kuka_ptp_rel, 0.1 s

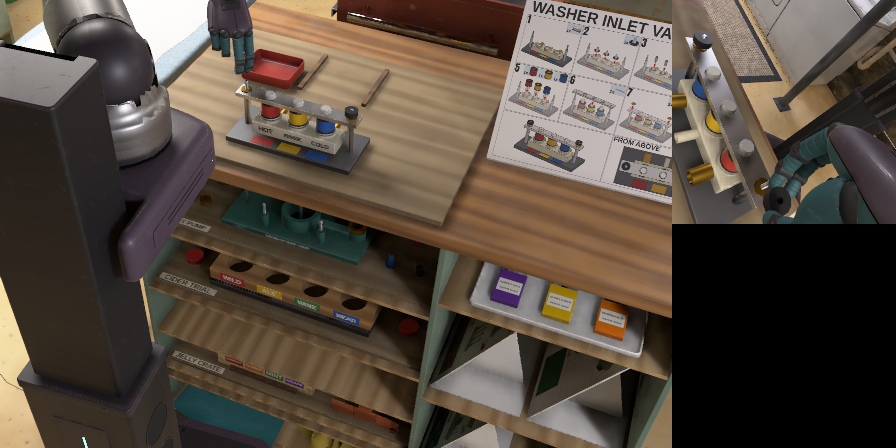R joints -42 78 -62 74 -140 -90 -50, 523 23 1028, 0 0 -100, -86 -52 0, 17, tips 15 30 124, 23 62 125, 6 62 125, -10 43 56, -22 42 51. Torso joints 882. Base. Camera -692 -507 1856, 70 20 -68, 29 -96 3

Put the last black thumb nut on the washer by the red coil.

PTP_REL {A1 -2.26, A2 -0.68, A3 -0.23, A4 3.43, A5 -1.33, A6 4.74, A7 -5.34}
GRIP(2.3)
